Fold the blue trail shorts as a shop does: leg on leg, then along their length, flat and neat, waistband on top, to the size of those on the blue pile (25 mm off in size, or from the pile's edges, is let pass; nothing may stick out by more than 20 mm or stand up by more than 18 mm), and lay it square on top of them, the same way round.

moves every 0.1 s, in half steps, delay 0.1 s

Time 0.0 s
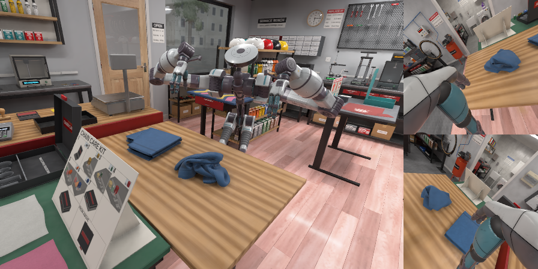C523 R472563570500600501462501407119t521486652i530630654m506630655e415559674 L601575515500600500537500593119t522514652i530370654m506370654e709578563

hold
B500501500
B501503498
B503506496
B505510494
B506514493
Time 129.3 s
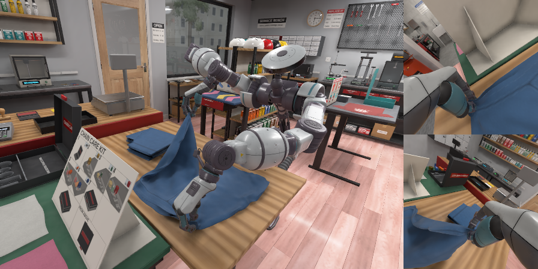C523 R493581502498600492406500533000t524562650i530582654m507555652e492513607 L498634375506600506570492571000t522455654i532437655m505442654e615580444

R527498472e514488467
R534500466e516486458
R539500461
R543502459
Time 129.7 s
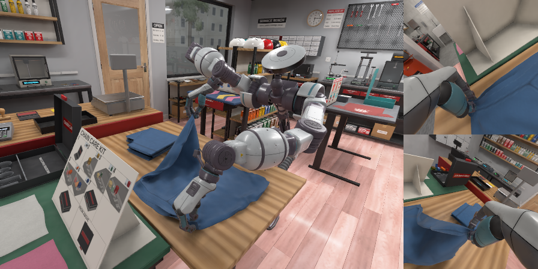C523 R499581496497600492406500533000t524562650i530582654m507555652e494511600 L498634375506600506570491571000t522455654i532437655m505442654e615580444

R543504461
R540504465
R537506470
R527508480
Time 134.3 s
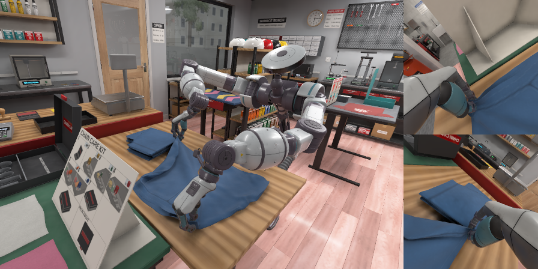C523 R476625529507600497411508544000t523562650i530582654m507555652e481538627 L498634375506600506570492571000t522455654i532437655m505442654e615580444

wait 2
R500500500
hold
Rt501512493i499488496m500500499
Rt499491501i499497499m499512502
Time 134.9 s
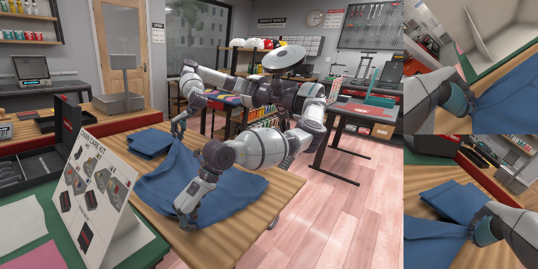C523 R476625529508600496411509544000t523562650i530582654m507555652e481538629 L498634375506600506570492571000t522455654i532437655m505442654e615580444

Rt499476503i500507500m499526503
Rt499470504i500510501m499530504
Rt498467502i500511501m500519501
Rt499481500i500505501m500514500
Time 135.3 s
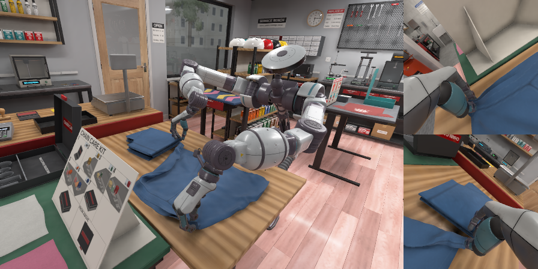C523 R476625529508600496411509544028t522537653i530589654m506582655e481538629 L498634375506600506570492571000t522455654i532437655m505442654e615580444

Rt499492500m500508500
hold
hold
hold
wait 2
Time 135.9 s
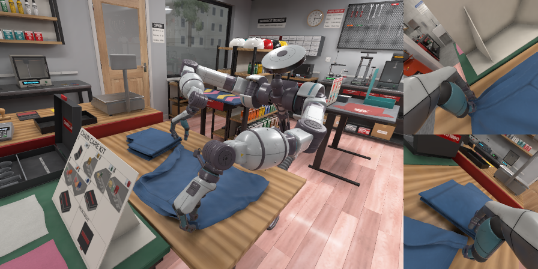C523 R476625529508600496411509544048t521524653i530592655m506592654e481538629 L498634375506600506570492571000t522455654i532437655m505442654e615580444

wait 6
R500496500
R500486500500498500500
R500472498500496500500
R499460496500496500500
R501456494500492500500
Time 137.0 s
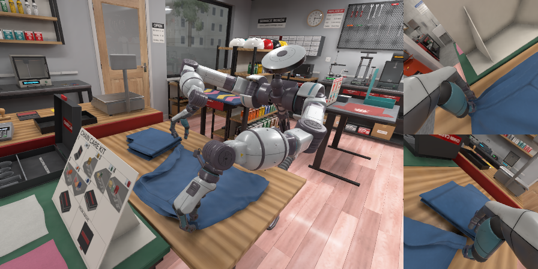C523 R476622529508600496410509543048t521524653i530592655m506592654e481537630 L498634375506600506570492571000t522455654i532437655m505442654e615580444

R500458490500488502500
R501460485501486504500
R506462478503482504500
R510464469503480505500e499500484
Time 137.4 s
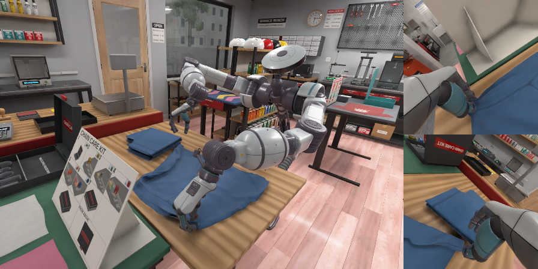C523 R476613527507600497407507536048t521524653i530592655m506592654e482534630 L498634375506600506570492571000t522455654i532437655m505442654e615580444

R510466461501480506500e498504478
R513472454501480504500
R516476450499480504500
R518480447499482504500
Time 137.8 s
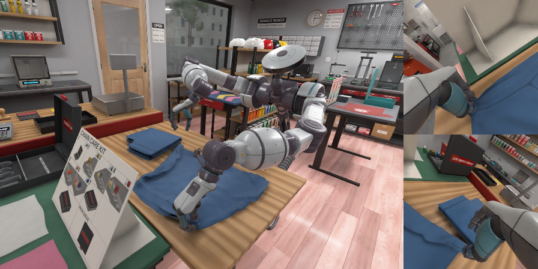C523 R478606519504600500402504522048t521524653i530592655m506592654e482533626 L498634375506600506570492571000t522455654i532437655m505442654e615580444

R518486447501484504500
R515492456501488504500
R510496469500492502500
R505498483498494502500
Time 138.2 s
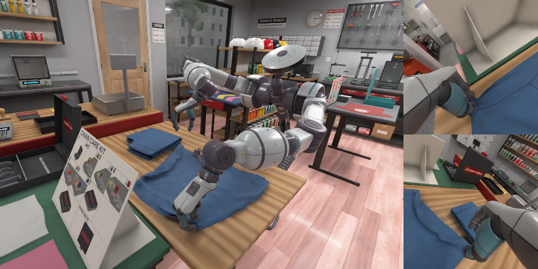C523 R482603508501600500400501510048t521524653i530592655m506592654e483531617 L498634375506600506570492571000t522455654i532437655m505442654e615580444

hold
hold
hold
R500500498
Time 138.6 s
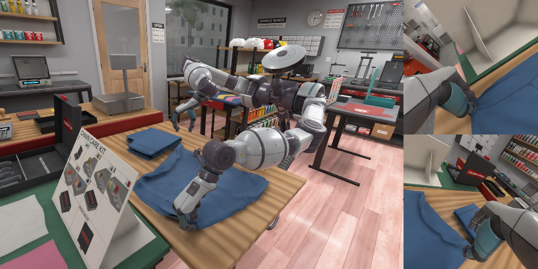C523 R482602506500600500400500507048t521524653i530592655m506592654e483530616 L498634375506600506570492571000t522455654i532437655m505442654e615580444

R499500486500502502500
R498502472501502504500
R496506450502504510500e511488436
R492508430503506516500e517488413
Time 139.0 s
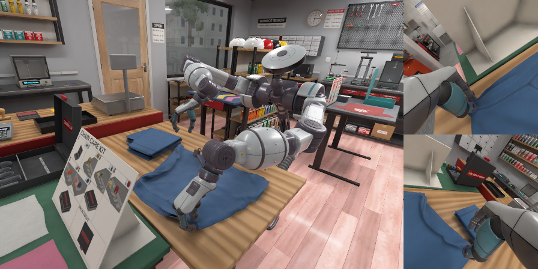C523 R482603502498600500400497508048t521524653i530592655m506592654e484530612 L498633375506600506570492571000t522455654i532437655m505442654e615580444

R493514416504508520500e523490395
R490522412504508520500
R489528417502508522500
R489534425503508524500
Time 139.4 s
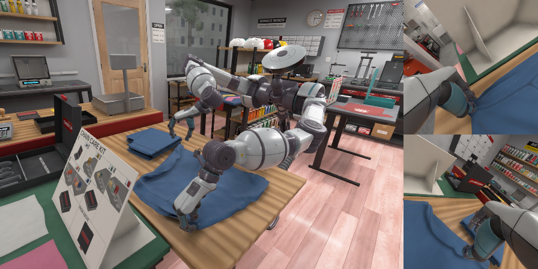C523 R479606484484599504402484514048t521524653i530592655m506592654e488528591 L498634375506600506570492571000t522455654i532437655m505442654e615580444

R489540435503508524500
R491544445503508524500
R491546457503508524500
R493548467502508522500
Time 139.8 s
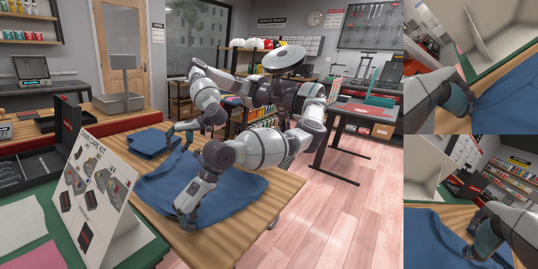C523 R476614471468595508407467519048t521524653i530592655m506592654e495533570 L498634375506600506570492571000t522455654i532437655m505442654e615580444

R491554477501506516500
R489558488500504510500
R487560497
R487556498
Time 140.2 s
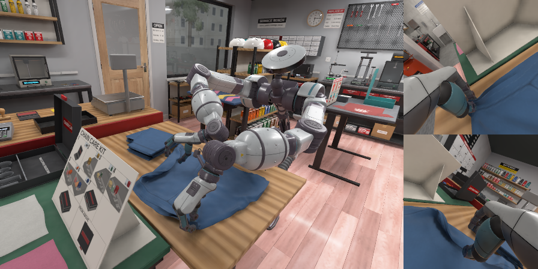C523 R474626467459591511412458522048t521524653i530592655m506592654e499541559 L498634375506600506570492571000t522455654i532437655m505442654e615580444

R490544500
R494526501
R493512504
R489504504
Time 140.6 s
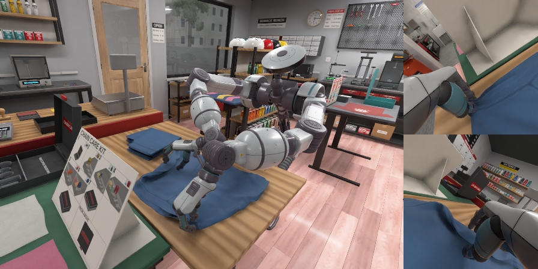C523 R472634467459591511412458522048t521524653i530592655m506592654e499547557 L498634375506600506570492571000t522455654i532437655m505442654e615580444

R481500506
R473500508
R463500510
R457502511
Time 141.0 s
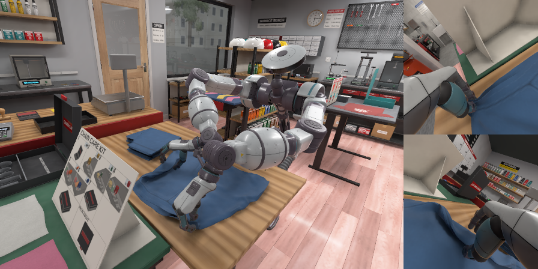C523 R467634469459591511412458522048t521524653i530592655m506592654e497547559 L498634375506600506570492571000t522455654i532437655m505442654e615580444

R453500512
R450500514
R448496515
R449494512
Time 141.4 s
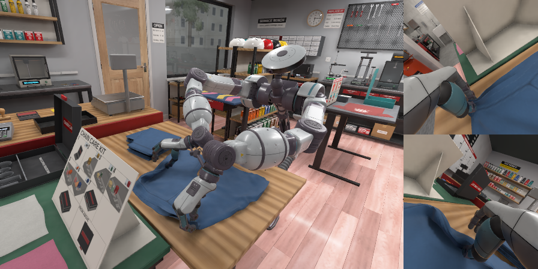C523 R457634471459591511412458522048t521524653i530592655m506592654e495547563 L498634375506600506570492571000t522455654i532437655m505442654e615580444

R449490512
R449488512
R448488515
R446492515
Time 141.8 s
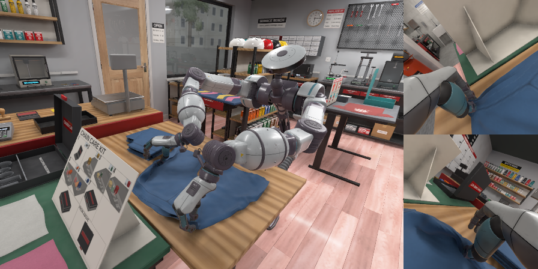C523 R446632474459591511412458522048t521524653i530592655m506592654e493547567 L498634375506600506570492571000t522455654i532437655m505442654e615580444

R446494513
R448494513
R453490512e496496509
R463484510e496492511
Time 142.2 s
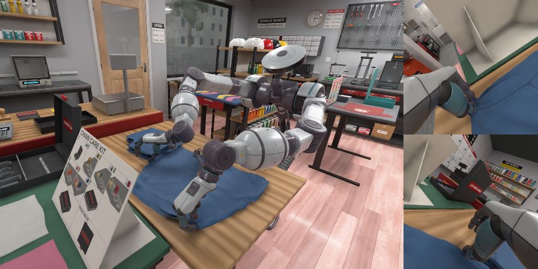C523 R434630477459591511412458522048t521524653i530592655m506592654e491547571 L498634375506600506570492571000t522455654i532437655m505442654e615580444

R473474508e498484513
R479460506e498480513
R489464504e500482510
R490464502
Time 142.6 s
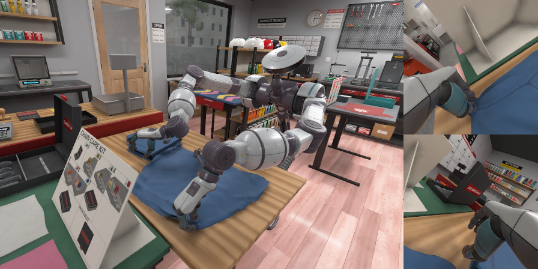C523 R428624479459591511412458523048t521524653i530592655m506592654e490544573 L498634375506600506570492571000t522455654i532437655m505442654e615580444

R494474501
R498482500
R500492500
R500498500
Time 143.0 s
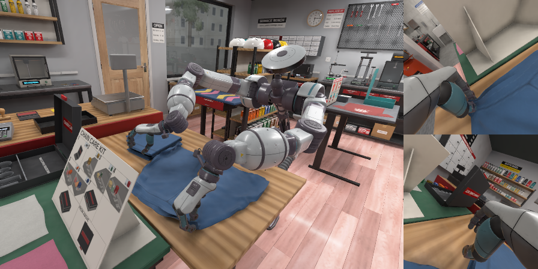C523 R428619479459591510412458522048t521524653i530592655m506592654e490541574 L498634375506600506570492571000t522455654i532437655m505442654e615580444

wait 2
R504496499 L502502500502500500500
R506492501500500498500 L502506500
R510488500499498496500 L504510499
R514484499499498496500 L504512499500500498500
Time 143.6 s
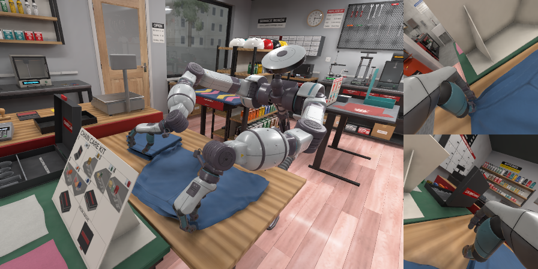C523 R428618479460591510412458522048t521524653i530592655m506592654e490541575 L498634375506600507570491571000t522455654i532437655m505442654e615580444

R520478500499498496500 L504510501502500498500
R522476499499498494500 L502508502
R514484499
L502502500
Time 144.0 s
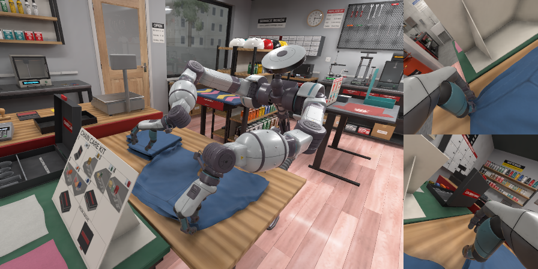C523 R432614479463592509410461521048t521524653i530592655m506592654e490538577 L499636375507599508570490571000t522455654i532437655m505442654e615581444

hold
hold
hold
hold
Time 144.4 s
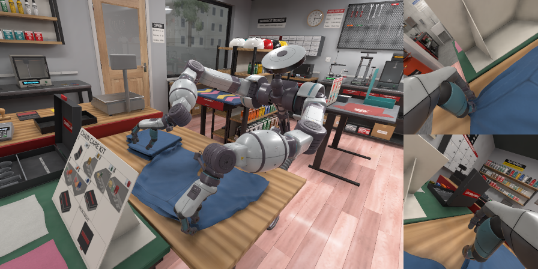C523 R433614478463593509410462521048t521524653i530592655m506592654e490537577 L499636375507599508570490571000t522455654i532437655m505442654e615581444

R504496499 Lt503473489i497516493m502503497
R508492500500500498500 Lt501491496i498497500m500488501
R514488499499498496500 Lt500514499i499481500m500477501
R518482500499498494500 Lt500523500i499476500m500475501
R524476499499498494500 L500500500t500525501i499477499m501483499
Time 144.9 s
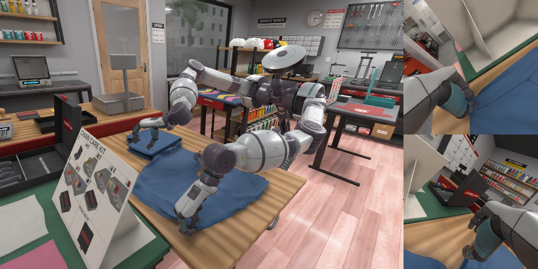C523 R435612478464593508409463521048t521524653i530592655m506592654e490536578 L499637375507599508570489571003t522454652i530431656m505430654e615581444

R529470500498498492500 Lt500512500m501487500
R536466499498498490500 Lt500503500
R540462498498496488500 Li500499500
R549460498498496488500
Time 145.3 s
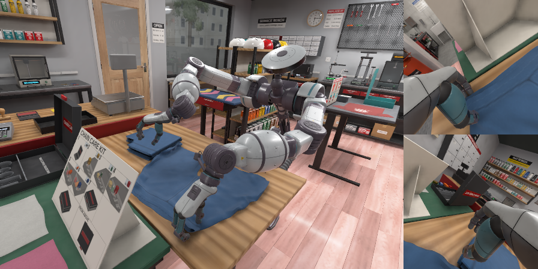C523 R441606478469595507407469520048t521524653i530592655m506592654e490532581 L499637375507599508570489571047t522476653i529408655m506410654e615581444

R555462499497496486500
R561470498499494484500
R565478497499494484500
R571490498498496488500 L500494500
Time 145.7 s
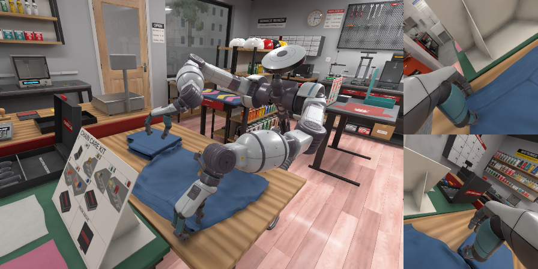C523 R453598478479598504404478517048t521524653i530592655m506592654e491528585 L499637375507599508570490571047t522476653i529408655m506408655e615581444

R573498499498498492500 L500488498
R575500499501498494500 L500480498498500502500
R577500496501496494500e510484490 L500474498
R579500498501496494500 L502464498496500503500
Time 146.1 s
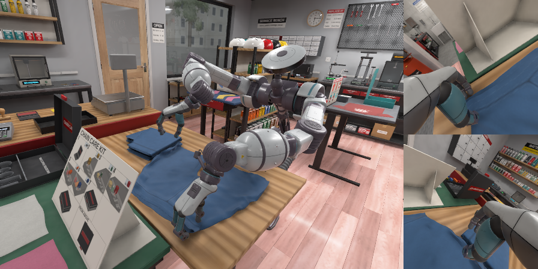C523 R469597477485599502402485515048t521524653i530592655m506592654e491526585 L499634375507600507570490571047t522476653i529408655m506408655e615580444

R582498500 L500458500496500503500
R582500500501498494500 L502456500496500503500
R581500498501496494500 L504456499496500503500
R581502498501496494500 L510456500496508503500
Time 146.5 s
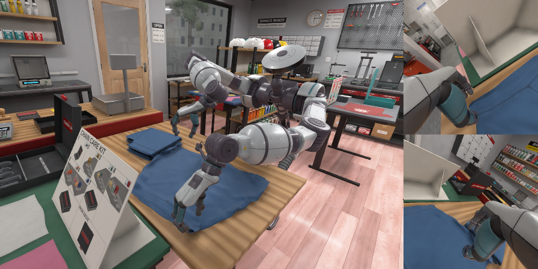C523 R487597477488599501401488512048t521524653i530592655m506592654e494523583 L499626375505600505570493571047t522476653i529409655m506408655e617577442

R583502497501496494500 L517458505498516502500
R584500499501496494500 L532458508499518504500
R584500499501496494500 L547462511501518504500
R586498499499498494500e517488474 L560466512500520502500e579492469
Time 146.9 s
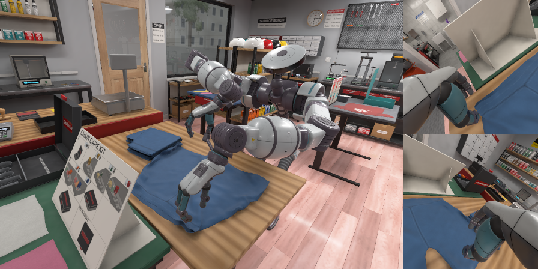C523 R505597477492600501401492509048t521524653i530592655m506592654e496522579 L503616376503600502576497565047t522476653i529409655m506408655e625575439

R584500499499498494500e521486471 L566468513500520502500
R584500499501496494500 L570472514500520502500
R584500501 L571478516500520502500
R582500502501496496500 L568488515500520502500
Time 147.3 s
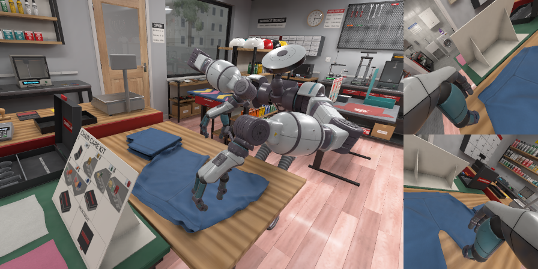C523 R523597476496600500400496507048t521524653i530592655m506592654e499519573 L517609378501600500585499553047t522476653i529409655m506408655e643574433

R582500500501496494500 L566494513500518502500
R580500500501498494500 L562498512502518500500
R580502502499498496500 L559502510502520500500
R580506502500496498500e529492463 L559500510502520500500
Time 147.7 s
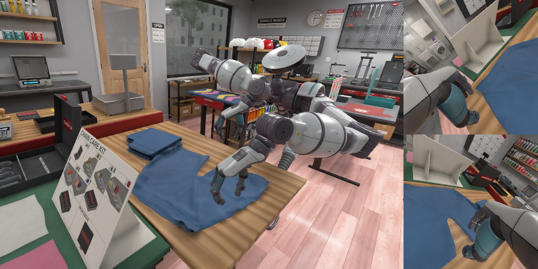C523 R541597477499600500400499505048t521524653i530592655m506592654e504518566 L531607382500600499591501541047t522476653i529409655m506408655e659576430

R580510502502496498500e533492461 L561502510502518500500e558502496
R578512504 L561502510502518500500
R577516505500498500500 L561500510502518500500
R572520504500496500500 L561502510504518499500
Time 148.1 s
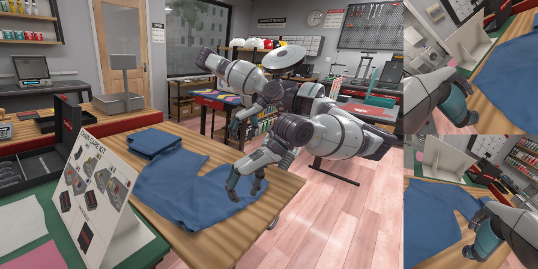C523 R559599477500600500400500502048t521524653i530592655m506592654e511517558 L543607384500600499596501527047t522476653i529409655m506408655e672578429

R566520503 L561500508502518500500
R560520504 L559500508502518500500
R554518503502498498500 L557502507502518498500
R546516503 L550502506502516498500
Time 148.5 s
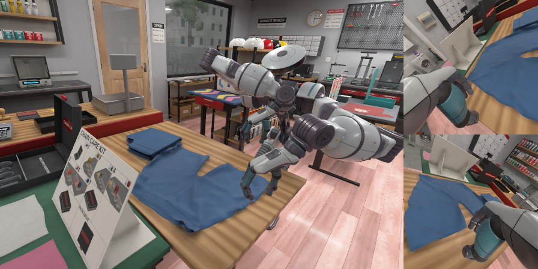C523 R573603478499600500400499501048t521524653i530592655m506592654e518518549 L556607386499600499599501514047t522476653i529409655m506408655e684580430

R537514503500498500500 L542500506502512500500
R531510502e521498481 L534500505502510500500e529494504
R525508501e518496486 L527500505502508500500
R517506503 L521500502
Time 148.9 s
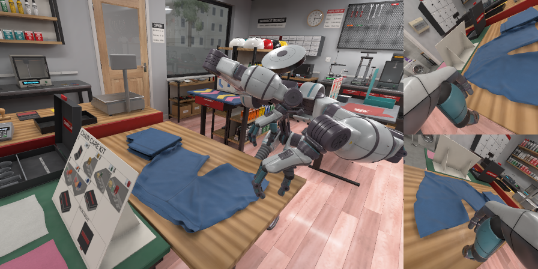C523 R582606479500600500400500499048t521524653i530592655m506592654e522519543 L566607387500600500600500504047t522476653i529409655m506408655e691580431

R511504502 L513502502500502500500
R506502499 L504500499500502498500
L502500500
R500500500 L500500500
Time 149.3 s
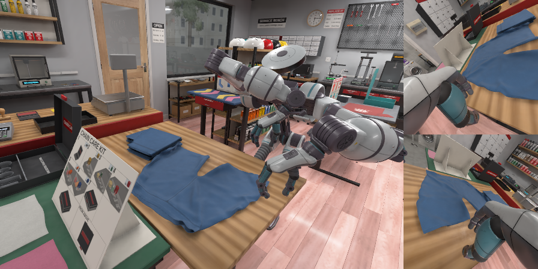C523 R585607479500600500400500499048t521524653i530592655m506592654e524519542 L569607388500600500600500501047t522476653i529409655m506408655e694579431

hold
hold
B500501499
B500504496
B501509492
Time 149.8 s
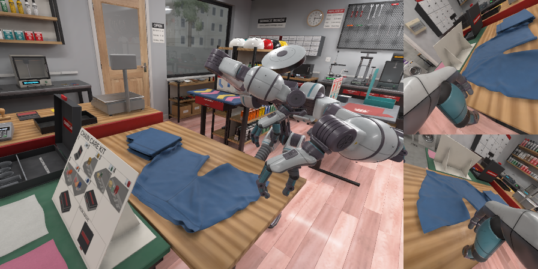C523 R585607479500600500400500499048t521524653i530592655m506592654e524519542 L569607388500600500600500501047t522476653i529409655m506408655e694579431

B501512489
B501515487
B501518485
B501522482
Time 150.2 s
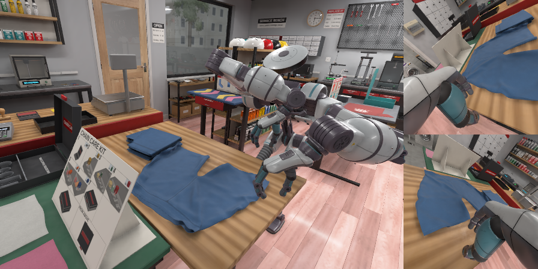C523 R584607477500600500400500502048t521524653i530592655m506592654e526519542 L566607387501600500600499498047t522476653i529409655m506408655e691579426

B502525479
B502527477
B503529475
B503531473
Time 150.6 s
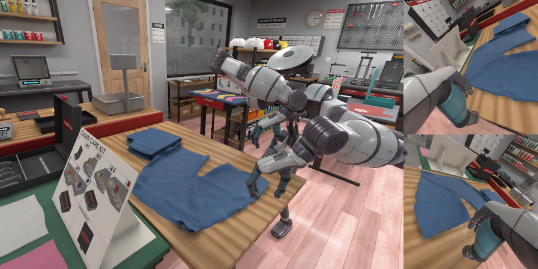C523 R584607474500600500400500508048t521524653i530592655m506592654e529519542 L560607384500600500600500492047t522476653i529409655m506408655e687579416

B503533471
B503535469
B503537468
B503538467
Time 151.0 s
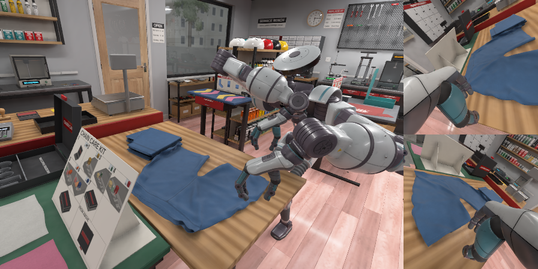C523 R582607469500600500401500517048t521524653i530592655m506592654e533519542 L550607382500600500599499484047t522476653i529409655m506408655e680579403

B503539467
B503539467
B504539466
B504539466
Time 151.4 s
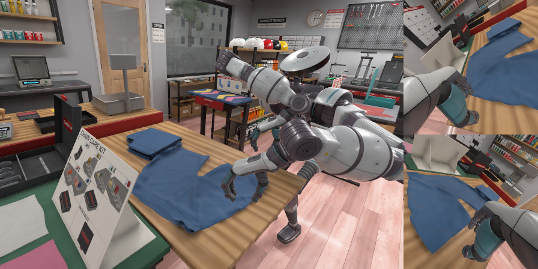C523 R580607464500600500404500527048t521524653i530592655m506592654e538519541 L540607380500600500597499474047t522476653i529409655m506408655e671579388

B503539466
B503538467
B503537468
B503536469
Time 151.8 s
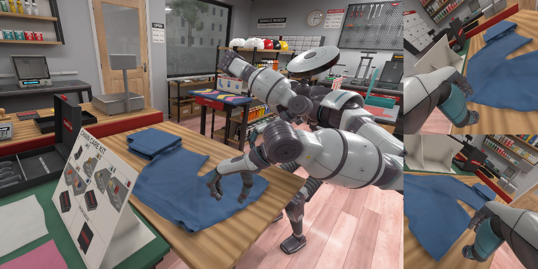C523 R576607459500600500407500536048t521524653i530592655m506592654e543519540 L528607380501600500593499464047t522476653i529409655m506408655e660579374

B503535471
B503533472
B503530474
B502527476
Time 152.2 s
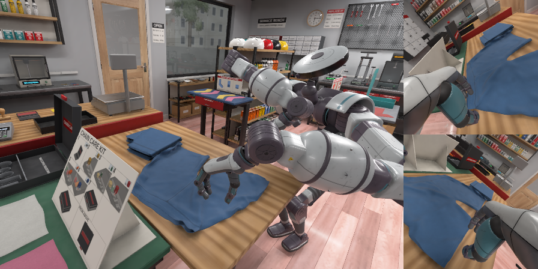C523 R574607454500600500410500544048t521524653i530592655m506592654e548519538 L518607380500600500590499456047t522476653i529409655m506408655e649579363

B502525478
B502523480
B501520483
B501516486
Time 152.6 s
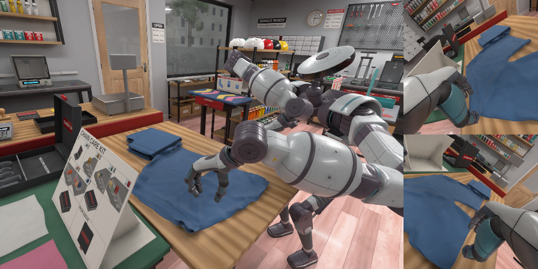C523 R571607452500600500414500550048t521524653i530592655m506592654e551519537 L511607381500600500587499450047t522476653i529409655m506408655e640579355

B501513489
B501510492
B500506495
hold
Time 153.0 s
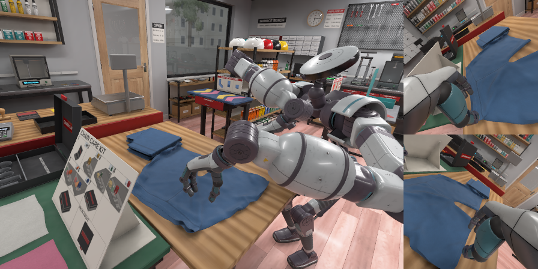C523 R569607450500600500415500553048t521524653i530592655m506592654e552519536 L507607382500600500585499447047t522476653i529409655m506408655e635579351

hold
hold
hold
hold
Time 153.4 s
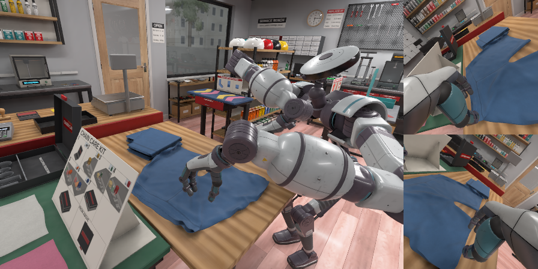C523 R570607450500600500416500554048t521524653i530592655m506592654e553519536 L507607382500600500585500447047t522476653i529409655m506408655e635579351

R503504495 L497506496
R507510493500502500500 L495510497500502500500
R512518487 L491518494
R515526485500504500500 L488526490500504500500
